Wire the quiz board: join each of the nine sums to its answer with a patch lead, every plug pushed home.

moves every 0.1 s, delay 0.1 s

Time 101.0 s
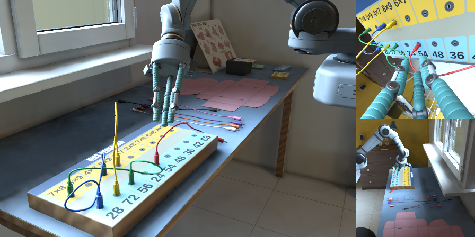C520 R492572450493579439501561579024e531470488

R517489533507464509500
R517500534500460509500
R517505532496460509500
R517508528495460509500
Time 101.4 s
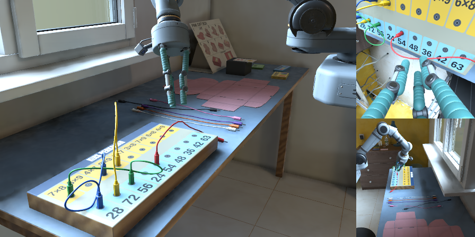C520 R499567464511585448452550572024e535465490

R517509527494461509500
R517510528494461509500
R517511528495460509500
R518513526495460510500
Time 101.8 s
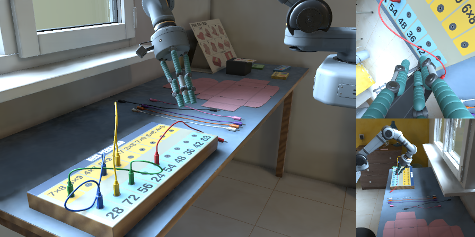C520 R506571476530583453414545526024e529472499

R518515524495461510500
R519518525495461509500
R519521524495462509500
R519528521496469507500
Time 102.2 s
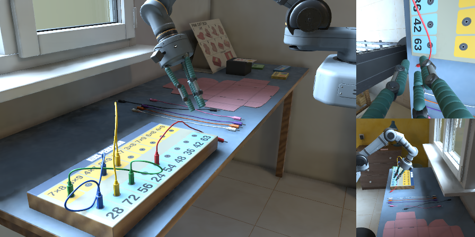C520 R514579487541585468410532469024e527476501

R518532515498479505500
R513528508499489503500
R507519503
R503510501
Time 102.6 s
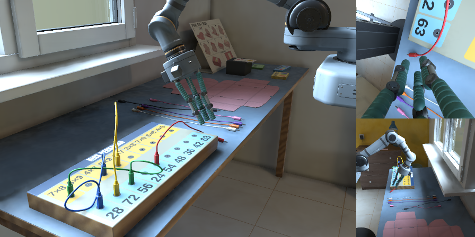C520 R521591493543587477421524444024e524479502

hold
hold
hold
R502503498498495503500
R505505496496489506500
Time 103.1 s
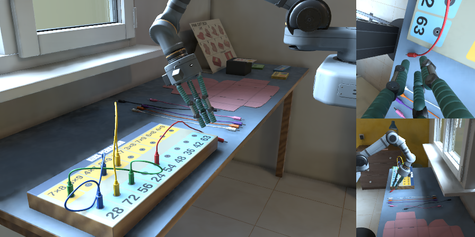C520 R521592493543587477420524445024e524480502

R506506495494483508500
R506506495492479510500
R506507495490479511500
R506508496491480511500
